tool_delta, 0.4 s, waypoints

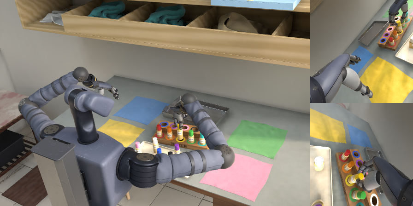R 26 1013 1439, 0 100 0, -33 0 95, 15, tips 15 30 124, 24 60 125, 6 61 126, -10 43 56, -22 42 51. L -330 906 1546, 0 100 0, -78 0 -63, 96, tips 15 12 123, 21 -106 124, 4 -106 125, -13 -107 122, -28 -104 102. Base. Camera 1128, -5 52 85, 100 10 0

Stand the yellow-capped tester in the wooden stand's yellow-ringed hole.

R500500503500500500485t501509498i499496499m500494498r500500499l501499501 L500500500
